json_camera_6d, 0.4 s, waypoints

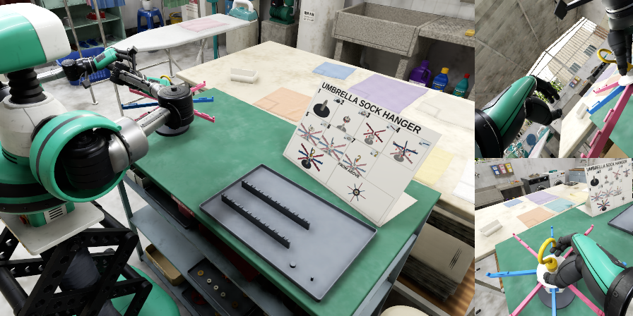R -270 -250 1276, 10 19 98, 99 9 -12, 45, tips 15 17 124, 24 77 125, 6 77 125, -10 41 66, -22 39 60. L -430 -374 1326, 67 9 74, -58 69 44, 18, tips 15 -30 125, 24 -63 125, 6 -63 125, -10 -40 66, -21 -39 60. Base. Camera 1578, 0 -80 -61
{"right": {"position": [-0.270, -0.250, 1.276], "rotation": [0.112, -0.977, 0.182, 0.989, 0.091, -0.119], "gripper": 0.045, "thumb": [0.015, 0.017, 0.124], "index": [0.024, 0.077, 0.125], "middle": [0.006, 0.077, 0.125], "ring": [-0.010, 0.041, 0.066], "little": [-0.022, 0.039, 0.060]}, "left": {"position": [-0.430, -0.374, 1.326], "rotation": [0.466, 0.722, -0.511, -0.581, 0.685, 0.439], "gripper": 0.018, "thumb": [0.015, -0.030, 0.125], "index": [0.024, -0.063, 0.125], "middle": [0.006, -0.063, 0.125], "ring": [-0.010, -0.040, 0.066], "little": [-0.021, -0.039, 0.060]}, "base": [0.000, 0.000, 0.000]}

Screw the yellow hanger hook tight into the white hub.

{"right": {"position": [-0.268, -0.251, 1.276], "rotation": [-0.339, -0.933, 0.118, 0.887, -0.276, 0.372], "gripper": 0.045, "thumb": [0.015, 0.017, 0.124], "index": [0.023, 0.078, 0.125], "middle": [0.007, 0.077, 0.125], "ring": [-0.010, 0.040, 0.066], "little": [-0.021, 0.039, 0.060]}, "left": {"position": [-0.430, -0.374, 1.326], "rotation": [0.466, 0.722, -0.510, -0.582, 0.685, 0.438], "gripper": 0.018, "thumb": [0.015, -0.030, 0.125], "index": [0.024, -0.063, 0.125], "middle": [0.006, -0.063, 0.125], "ring": [-0.010, -0.040, 0.066], "little": [-0.021, -0.039, 0.059]}, "base": [0.000, 0.000, 0.000]}
